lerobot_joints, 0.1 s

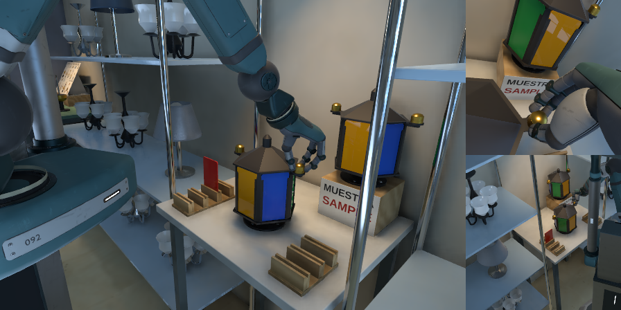R joints -48 24 120 -4 25, 404 421 188, -12 24 -96, 88 47 0, 14, tips 11 30 123, 25 56 125, 6 61 125. Torso joints 651. Base. Camera 502 -223 427, -36 88 -32, 93 38 0
{"j1.pos": -47.8, "j2.pos": 24.1, "j3.pos": 120.0, "j4.pos": -4.1, "j5.pos": 24.8, "grip.pos": 14, "thumb_x.pos": 11.2, "thumb_y.pos": 29.9, "thumb_z.pos": 123.3, "index_x.pos": 25.2, "index_y.pos": 55.8, "index_z.pos": 125.1, "middle_x.pos": 6.2, "middle_y.pos": 61.1, "middle_z.pos": 125.5, "t1.pos": 651.4, "forward.pos": 0.0, "left.pos": 0.0, "turn_left.pos": 0.0}

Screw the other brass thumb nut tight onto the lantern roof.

{"j1.pos": -47.3, "j2.pos": 23.7, "j3.pos": 121.8, "j4.pos": -6.7, "j5.pos": 30.7, "grip.pos": 0, "thumb_x.pos": 20.2, "thumb_y.pos": 61.9, "thumb_z.pos": 110.3, "index_x.pos": 20.4, "index_y.pos": 39.7, "index_z.pos": 117.7, "middle_x.pos": 5.1, "middle_y.pos": 41.0, "middle_z.pos": 116.3, "t1.pos": 651.4, "forward.pos": -0.1, "left.pos": 0.0, "turn_left.pos": 0.0}
